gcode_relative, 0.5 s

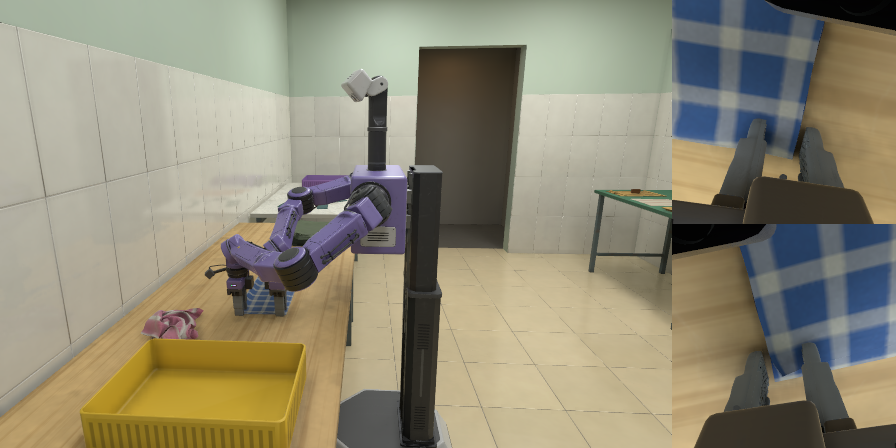R 353 178 14, 0 -8 -100, 1 -100 8, 30. L 485 182 14, 0 -8 -100, -1 100 -8, 30. Base. Camera 69 1448 616, 8 -97 -24, -100 -8 -1

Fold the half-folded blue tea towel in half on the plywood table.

T1 G91 G1 X-0.3 Y-4.7 Z-1.3 A0.0 B0.0 C0.0 S23.0
T2 G91 G1 X0.8 Y-3.8 Z-1.2 A0.1 B-0.1 C0.0 S22.2
